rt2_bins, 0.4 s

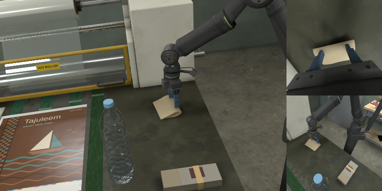R 527 236 41, 0 0 -100, -80 60 0, 70. Camera -194 1191 852, 58 -61 -54, -77 -63 -10

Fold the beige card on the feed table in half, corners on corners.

0 128 127 109 128 128 127 93
